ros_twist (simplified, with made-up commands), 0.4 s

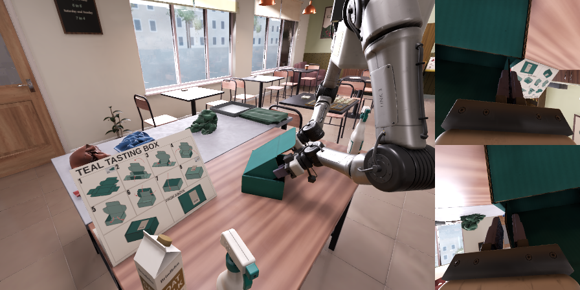R 235 -93 132, 77 5 -64, -6 100 0, 20. L 220 139 131, 76 5 -64, -7 100 0, 2. Base. Camera 165 884 613, 36 -82 -44, -92 -39 -3

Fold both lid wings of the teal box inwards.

right_twist: {linear: {x: -0.068, y: -0.027, z: 0.072}, angular: {x: -0.04, y: 0.03, z: 0.05}}
right_gripper: {position: 0.020}
left_twist: {linear: {x: 0.000, y: 0.000, z: 0.000}, angular: {x: 0.00, y: 0.00, z: 0.00}}
left_gripper: {position: 0.000}
cmd_vel: {linear: {x: 0.000, y: 0.000}, angular: {z: 0.000}}
